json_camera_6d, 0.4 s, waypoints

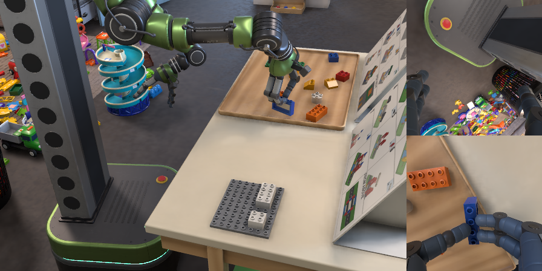R 219 -97 1312, 7 83 56, -70 44 -57, 6, tips 0 -13 129, 12 10 131, -12 10 131. L -189 -140 1824, -45 76 47, -82 -15 -54, 126, tips 0 75 145, 12 -74 147, -12 -74 147. Base. Camera 1478, -6 -83 -56
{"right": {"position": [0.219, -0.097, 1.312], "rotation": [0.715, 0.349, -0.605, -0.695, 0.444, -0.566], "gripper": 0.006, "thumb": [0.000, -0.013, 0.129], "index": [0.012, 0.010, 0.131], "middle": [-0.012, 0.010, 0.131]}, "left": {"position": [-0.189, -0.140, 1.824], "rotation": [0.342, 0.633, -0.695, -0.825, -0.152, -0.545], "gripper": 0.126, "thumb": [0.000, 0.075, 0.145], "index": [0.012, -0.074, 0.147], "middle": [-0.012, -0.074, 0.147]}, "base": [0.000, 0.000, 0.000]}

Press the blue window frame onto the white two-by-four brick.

{"right": {"position": [0.184, -0.039, 1.201], "rotation": [0.364, 0.497, -0.788, -0.928, 0.270, -0.259], "gripper": 0.000, "thumb": [0.000, -0.003, 0.124], "index": [0.012, 0.002, 0.127], "middle": [-0.012, 0.002, 0.127]}, "left": {"position": [-0.189, -0.140, 1.824], "rotation": [0.342, 0.633, -0.694, -0.825, -0.152, -0.544], "gripper": 0.126, "thumb": [0.000, 0.075, 0.145], "index": [0.012, -0.074, 0.147], "middle": [-0.012, -0.074, 0.147]}, "base": [0.000, 0.000, 0.000]}
